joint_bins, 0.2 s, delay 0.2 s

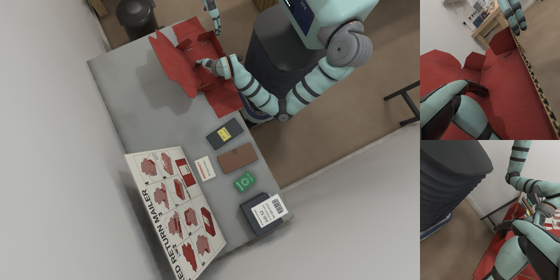R joints 24 41 -2 136 122 -129 9, 354 -200 850, 10 -11 -99, 0 99 -11, 81, tips 13 -22 97, 18 101 97, 4 100 99. L joints 44 18 -32 111 70 -102 29, 455 -15 810, 2 -2 -100, -49 87 -3, 81, tips 14 16 100, 18 -95 101, 4 -96 102. Torso joints 177. Base. Camera 659 413 1772, -8 -16 -98, -90 44 0

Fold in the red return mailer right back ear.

129 128 128 128 128 128 128 255 128 128 128 128 128 128 128 128 128 128 128 128 128 128 128 128 255 128 128 128 128 128 128 128 129 128 128 128 128 128
